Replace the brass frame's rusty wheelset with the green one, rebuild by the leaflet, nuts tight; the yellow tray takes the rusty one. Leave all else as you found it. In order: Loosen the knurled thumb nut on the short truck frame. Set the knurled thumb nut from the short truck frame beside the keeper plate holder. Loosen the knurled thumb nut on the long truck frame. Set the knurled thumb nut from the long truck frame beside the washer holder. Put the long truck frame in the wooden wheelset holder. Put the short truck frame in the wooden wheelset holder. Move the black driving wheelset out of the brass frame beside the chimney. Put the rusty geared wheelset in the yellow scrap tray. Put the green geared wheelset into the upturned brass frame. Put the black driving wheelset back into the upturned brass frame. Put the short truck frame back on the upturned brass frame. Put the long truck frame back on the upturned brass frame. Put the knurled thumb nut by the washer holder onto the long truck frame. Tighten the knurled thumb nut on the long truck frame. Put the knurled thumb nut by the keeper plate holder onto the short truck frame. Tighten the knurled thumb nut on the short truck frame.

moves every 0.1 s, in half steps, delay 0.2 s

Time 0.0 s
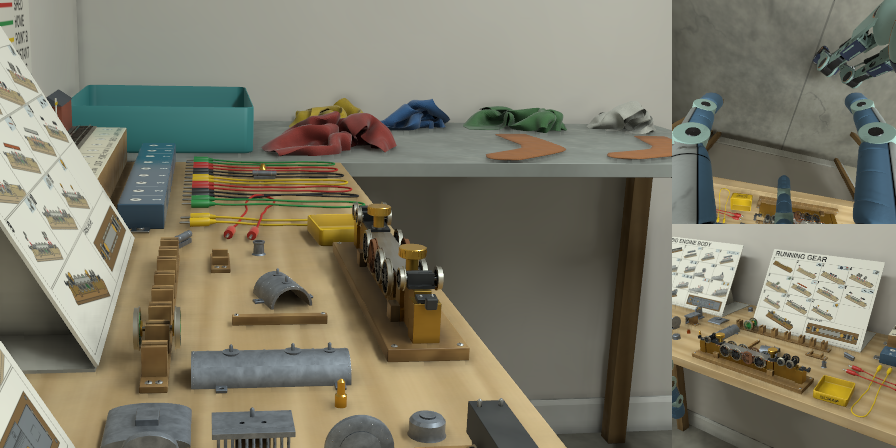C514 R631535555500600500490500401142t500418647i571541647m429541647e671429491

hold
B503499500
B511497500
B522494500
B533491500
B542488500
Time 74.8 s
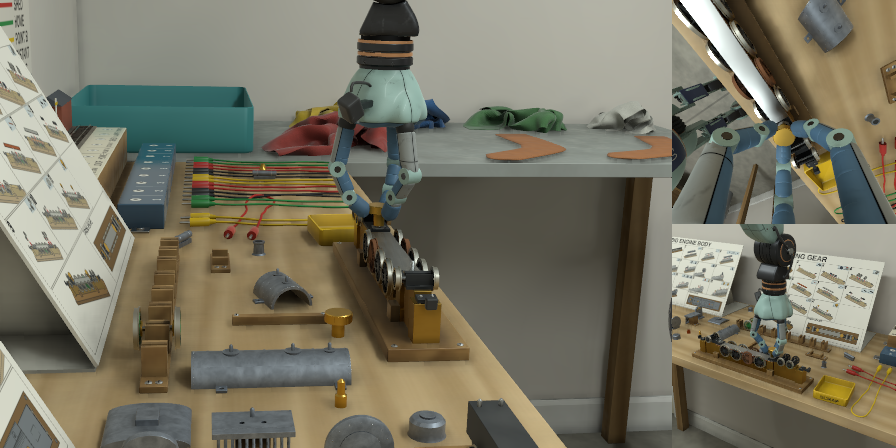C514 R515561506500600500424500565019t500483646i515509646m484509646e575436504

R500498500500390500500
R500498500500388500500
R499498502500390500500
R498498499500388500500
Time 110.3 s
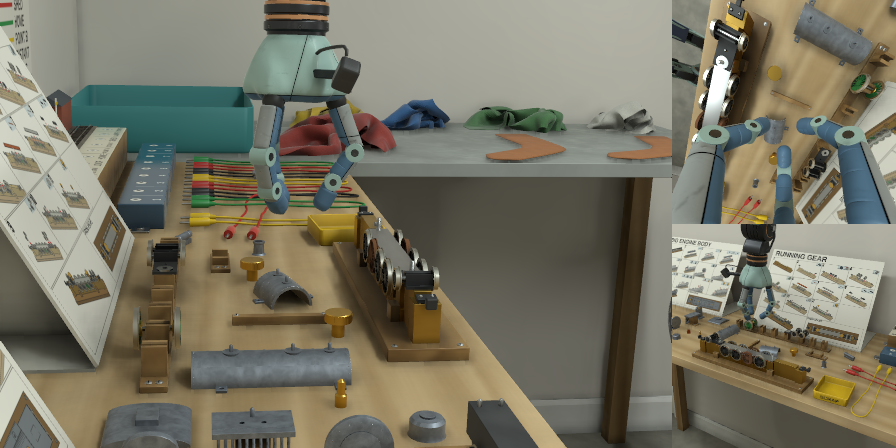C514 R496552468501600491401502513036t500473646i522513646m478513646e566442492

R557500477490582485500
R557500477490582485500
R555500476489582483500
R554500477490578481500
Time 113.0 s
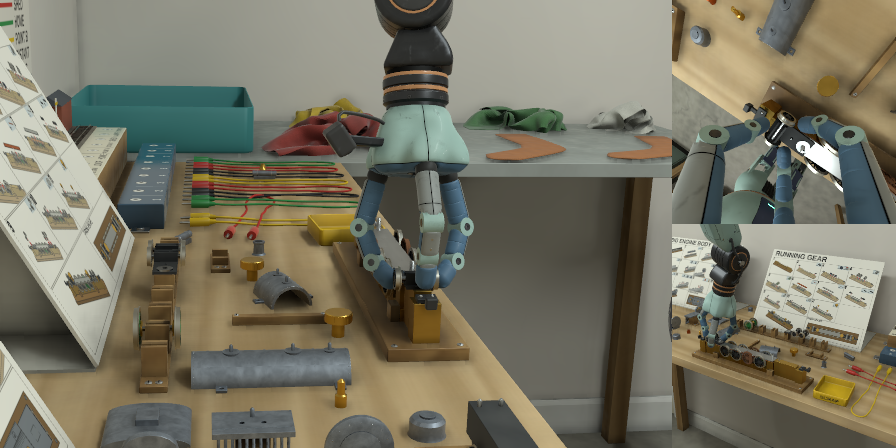C514 R522566457504596473487527595037t500473646i523513647m477513647e572438492

Ri496498500m504498500
Ri495497499m505497499
hold
Rt500502499i495497499m504498499
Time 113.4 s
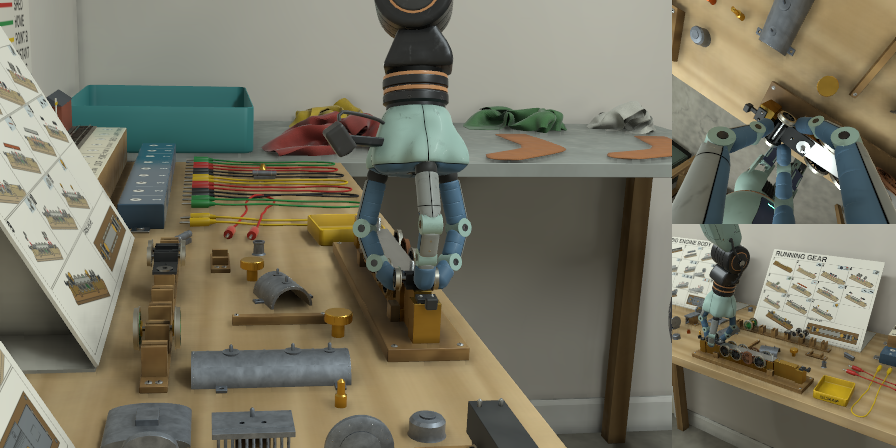C514 R522566457504596473487527595028t500478647i520512648m481511647e572438492

Ri494497499m505498499
Rt500503498i494498498
Ri492498497m506498498
Rm507498498
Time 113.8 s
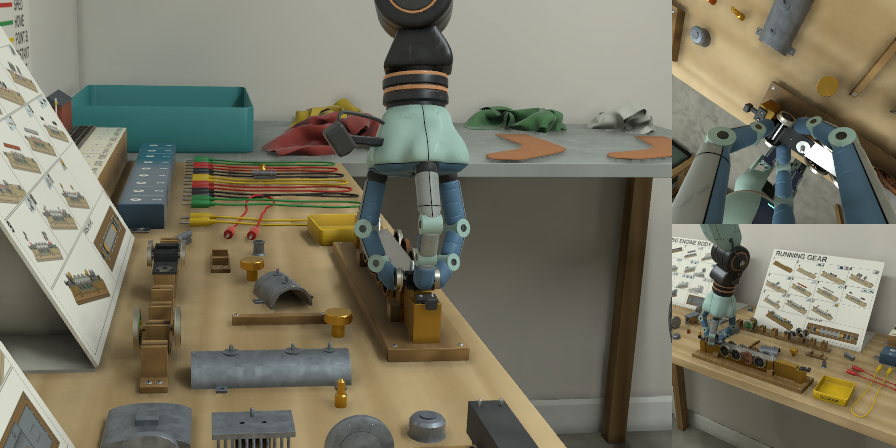C514 R522566457504596473487527595026t500479647i519510648m482510647e572438492

Ri492498497m508498497
hold
hold
hold
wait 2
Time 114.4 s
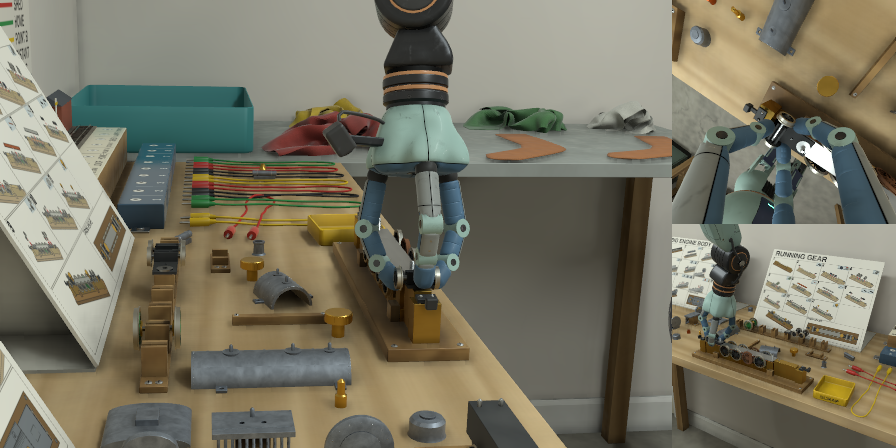C514 R522566457504596473487527595025t500479646i519510648m483509647e572438492

R500496500
R500492500
R500488500
R500484500
R500484500
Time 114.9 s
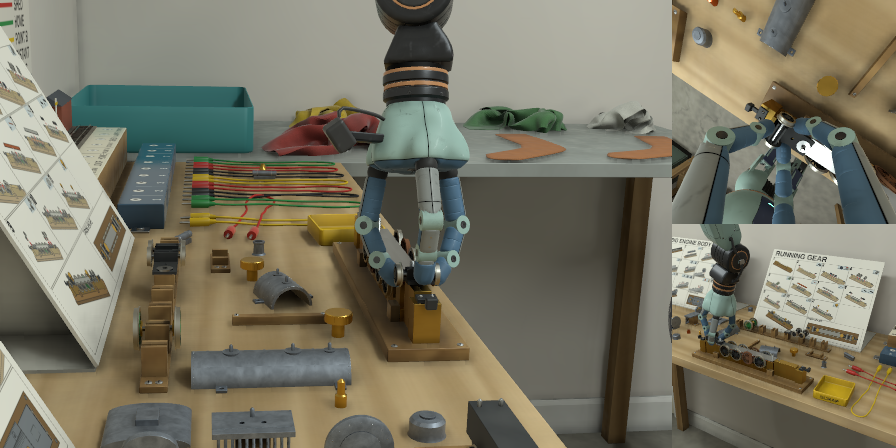C514 R522564457504596473487527595025t500479646i519510648m483509647e573437492

R500484500
R500490500
R500496500
hold
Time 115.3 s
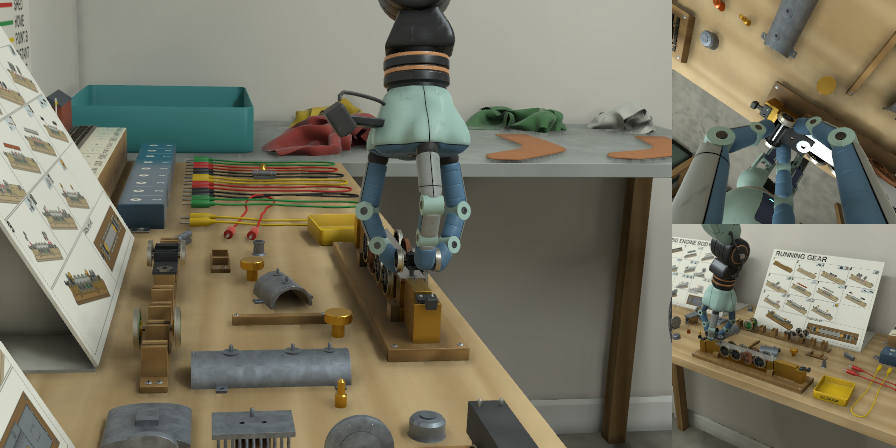C514 R522561457504596473487527595025t500479646i519510648m483509647e575436492

hold
R497488501
R489476499
R466480499
R440488501502500501500
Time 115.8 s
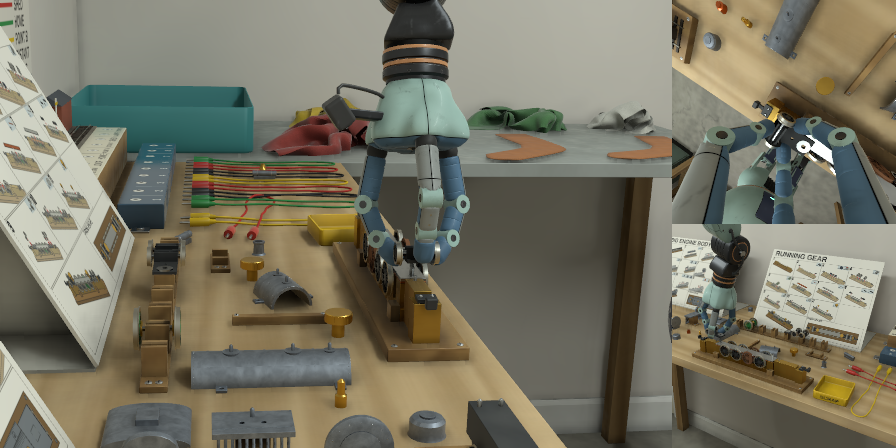C514 R521558457504596473487527595025t500479646i519510648m483509647e576435493

R417496502502498501500
R402500500502498501500
R397500500503498502500
R397500500
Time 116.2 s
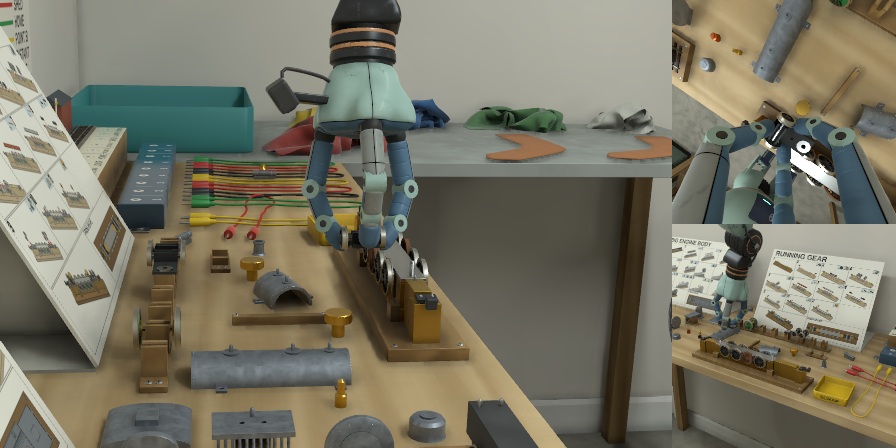C514 R504557457504596474486526595025t500479646i519510648m483509647e566442491

R396500502502500501500
R396502502503498502500
R397504500
R404508499
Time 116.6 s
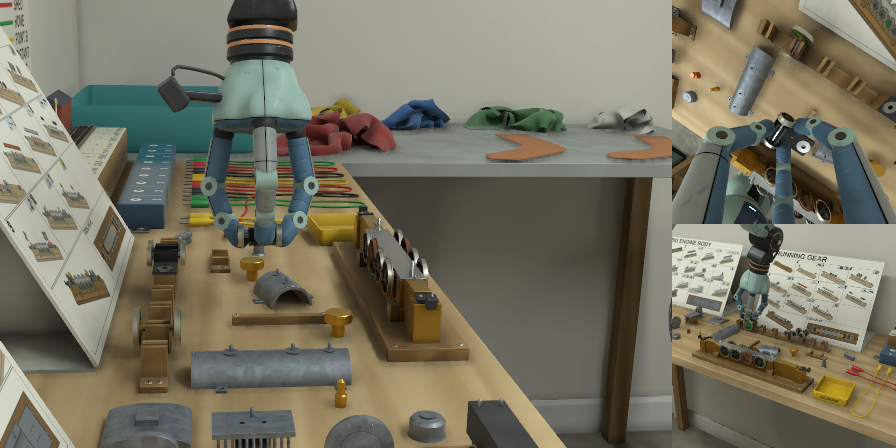C514 R481557458504597477484524596025t500479646i519510648m483509647e553455489

R427528500501500503500
R454546500
R479544500501500503500
R496532500
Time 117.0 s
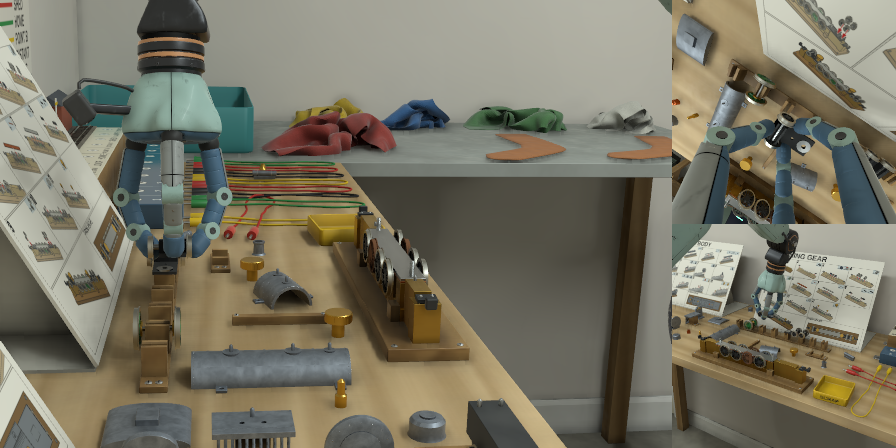C514 R465563458504597477484523596025t500479646i519510648m483509647e542470488

R500518500
hold
hold
hold
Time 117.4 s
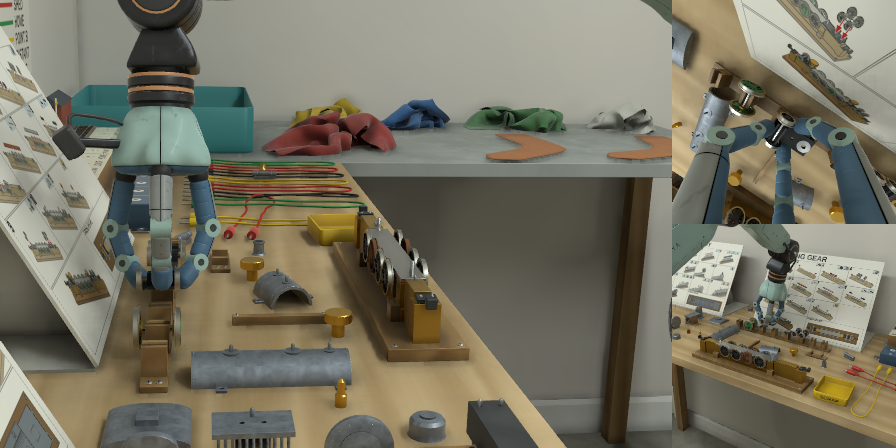C514 R464568458503597478484523596025t500479646i519510648m483509647e540473488

R500504500
R500508500
R500510500
R500510500
R498510499
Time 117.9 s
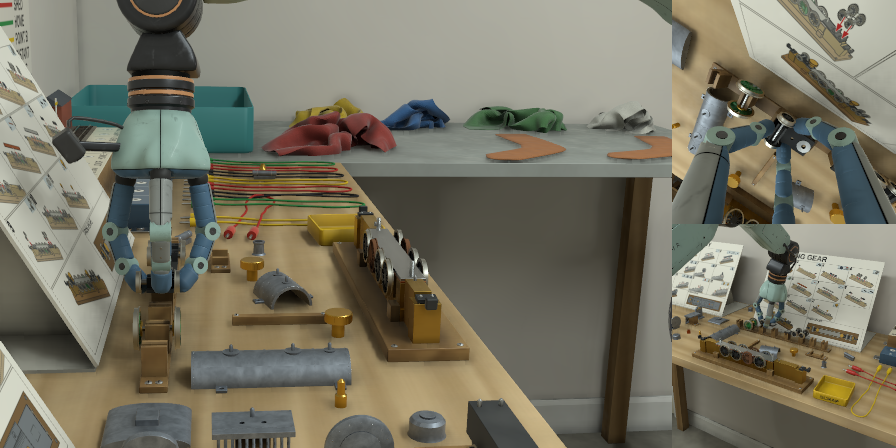C514 R464569458503597478484523596025t500479646i519510648m483509647e540473488

R498508499
hold
R500502500
hold
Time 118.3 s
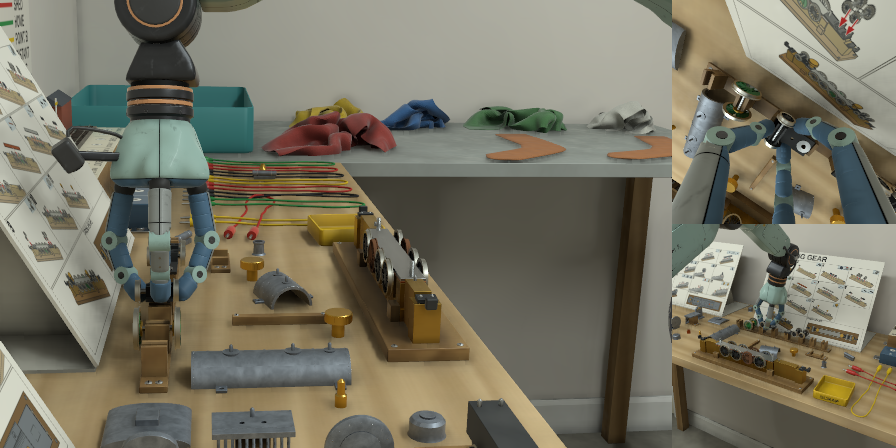C514 R464571458503597478484523596025t500479646i519510648m483509647e539474487

hold
R500500500501502498500t500500501i494498498m502499500
Rt500500501i498499499m501500500
R500500500500500500500t500499500i501501500m499501500
Rt500497499i503502500m498502499
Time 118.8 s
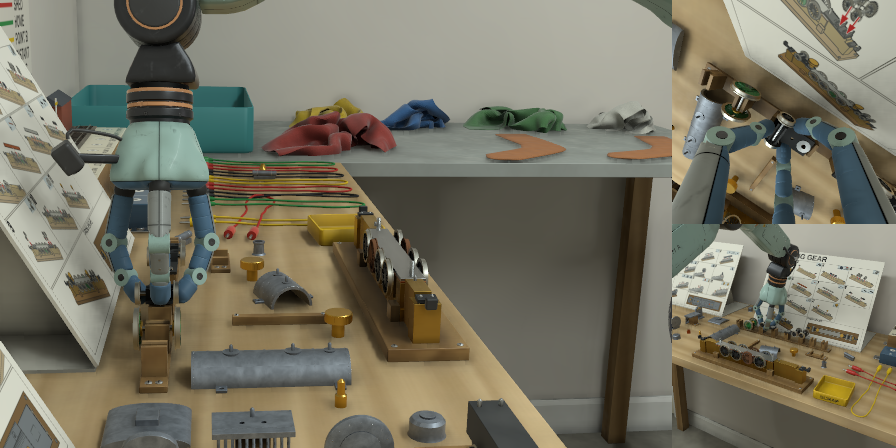C514 R464571458504597478484522596025t500479646i519510648m482509648e539475487

Rt500495499i505503500m496503499
Rt500494500i506504499m493504499
Rt500497500i503502499m495503499
R500496500t500496501i504503499m495503500
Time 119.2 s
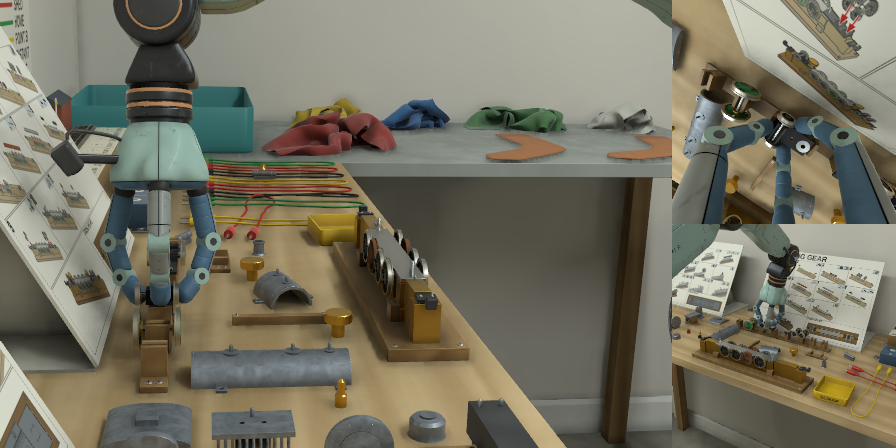C514 R464571458504597478484522596033t500475646i522512648m479511647e539475487

R500482500t500491501i508504500m492505500
R502464501i507504500
R507438504
R517422507498500499500
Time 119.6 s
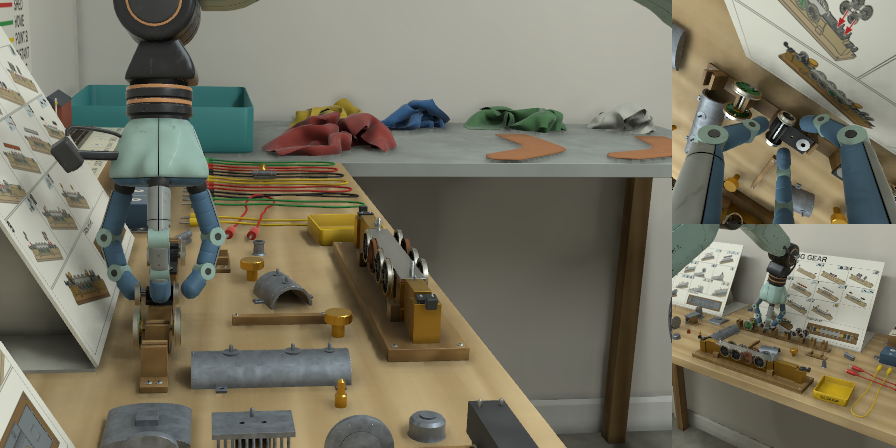C514 R464569458504597478484522596048t500468647i528516647m472516647e540473488

R549440518494500499500
R582468530492500498500
R597488536492502498500
R601496536492502498500
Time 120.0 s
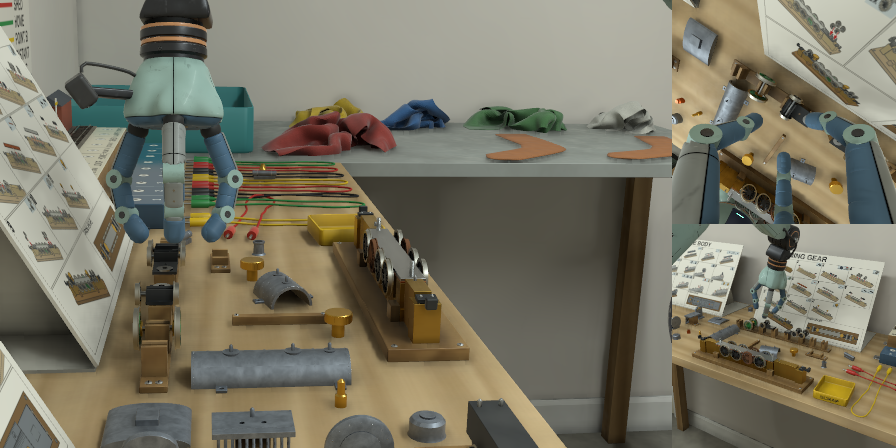C514 R471555461504597475484525596056t500464647i532518647m468518647e549458491

R603500537492500498500
R599500537493500496500
R600500538493502496500
R597502536493502496500
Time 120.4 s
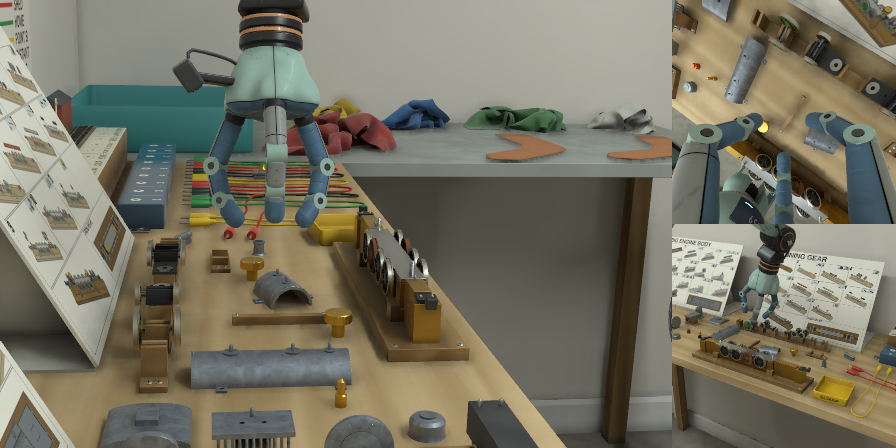C514 R494554468504595469486531594056t500464647i532518647m468518647e564444497

R592508533492500498500
R576514528495500497500
R548520517497500496500
R518524508
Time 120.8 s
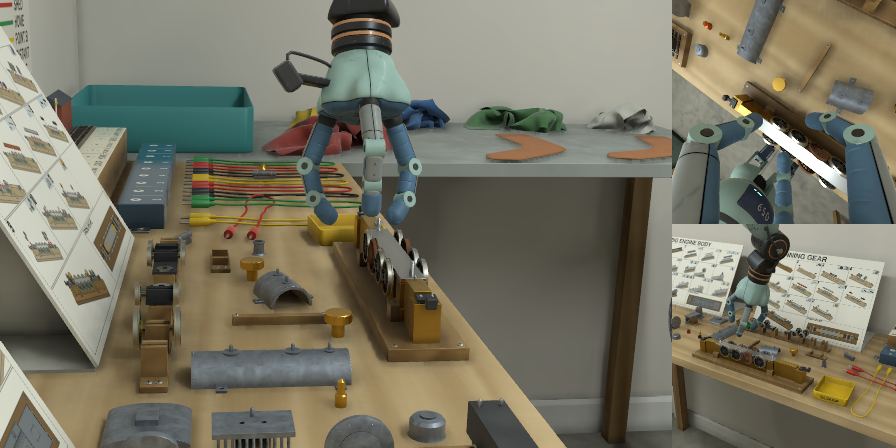C514 R515555476504593464487537592056t500464647i532518647m468518647e575436501

R503518502
hold
R500500500500500500500
hold
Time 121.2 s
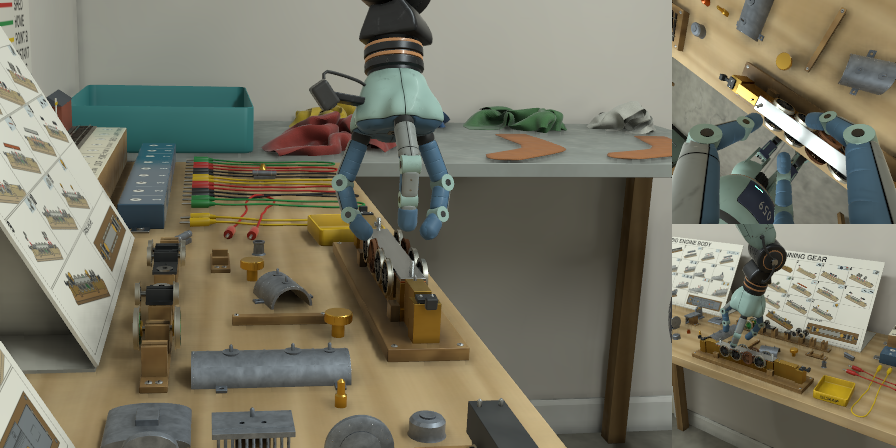C514 R519559477506593463488538592056t500464647i532518647m468518647e574437502

R500502500
R500510500
R501520498
R503524499
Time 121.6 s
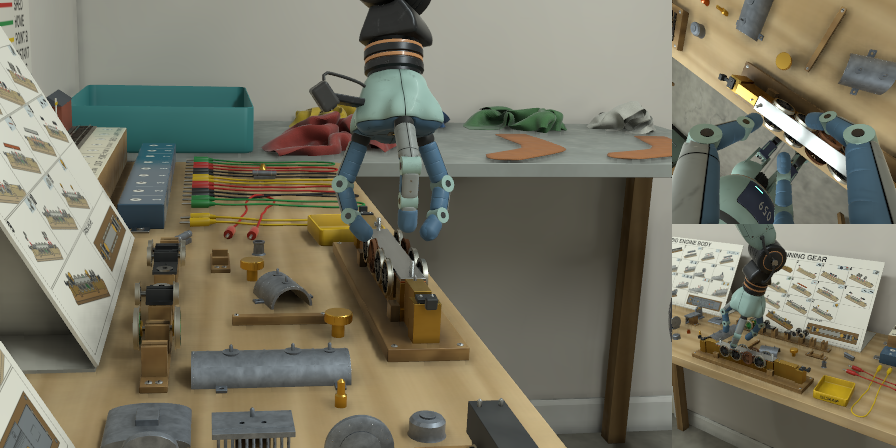C514 R519560477506593463488538592056t500464647i532518647m468518647e573437502

R503526499
R500524500
R500522500
R500512500499500502500
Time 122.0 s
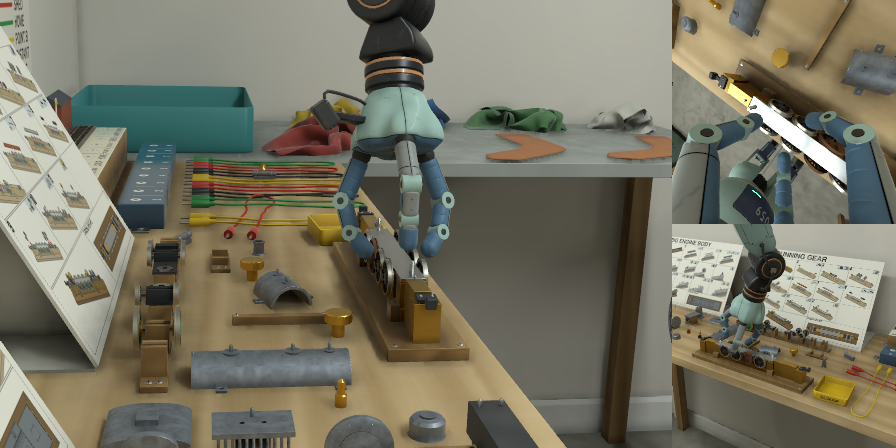C514 R519565477506593463488538592056t500464647i532518647m468518647e569439502

hold
hold
Rt500502499i495497500m504498500
Ri496498500
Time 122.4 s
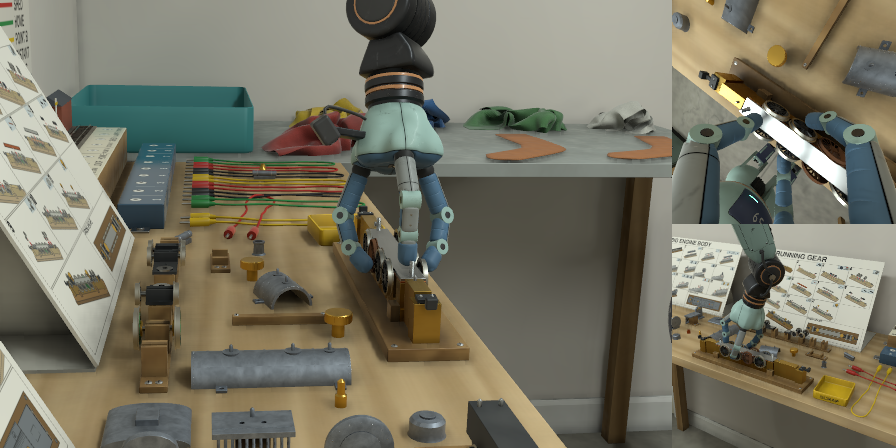C514 R519567477505593462487538592056t500464647i532518647m468518647e569440502

Ri496498500
Rt500501500i495498500m504498500
Ri495498500m504498500
Ri495497500m504498500
